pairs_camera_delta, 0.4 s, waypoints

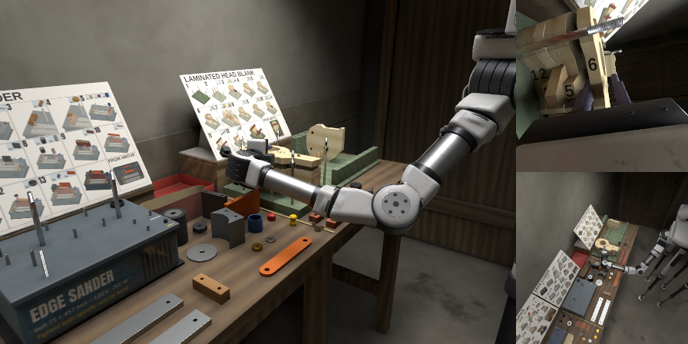R 29 -54 1063, 33 -19 93, 2 -98 -20, 33. Base. Camera 1248, -2 -94 -33

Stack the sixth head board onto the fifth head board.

position x=-1 y=-3 z=-5 rotation rx=-13.9 ry=-1.5 rz=+4.7 grip=+7 | base forward=+0 left=+0 turn_left=+0.0
